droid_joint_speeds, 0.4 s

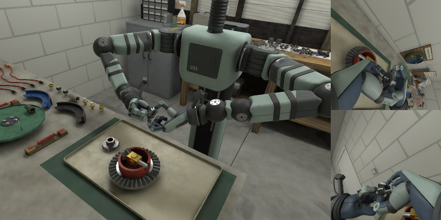R joints 90 42 48 114 -54 8 -35, 485 3 206, 0 100 -1, 94 0 34, 23, tips 14 15 91, 14 62 92, 5 38 53, -8 36 47. L joints 94 52 70 124 -1 15 34, 483 -5 204, 8 -99 13, -77 3 64, 23, tips 13 -14 90, 14 -63 91, 5 -37 60, -8 -34 53. Torso joints 729. Base. Camera 916 317 572, -71 -44 -55, -55 83 5

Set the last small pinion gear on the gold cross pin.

[0.00, 0.00, 0.00, 0.00, 0.00, 0.00, 0.00, 0.75, -0.001, -0.014, 0.005, -0.001, 0.017, 0.006, 0.000, 0.000, 0.000, 0.000, 0.000, 0.000, 0.00, 0.00, 0.00, 0.00, 0.00, 0.00, 0.00, 0.90, 0.002, -0.006, 0.000, 0.002, 0.006, -0.001, 0.000, 0.000, -0.006, 0.000, 0.000, -0.005, 0.000, 0.000, 0.000, 0.000]
